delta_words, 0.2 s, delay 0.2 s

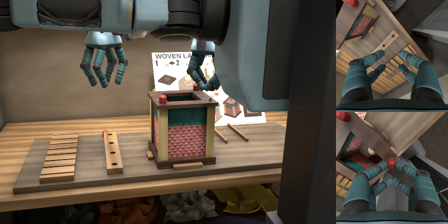R 101 177 836, 0 100 0, 84 0 -54, 13, tips 19 -15 130, 19 14 130, -19 6 127, -19 -6 127. L -152 160 818, 0 100 0, -54 0 -84, 30, tips 18 23 131, 19 -23 131, -19 -23 131, -19 23 131. Base. Camera 414, 0 28 96, 100 0 0

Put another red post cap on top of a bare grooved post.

R down 7 near 1 close 13t500512496i500481491m500491496r500509496 L right 0 close 1t500500500i500500500m500500500r500500500
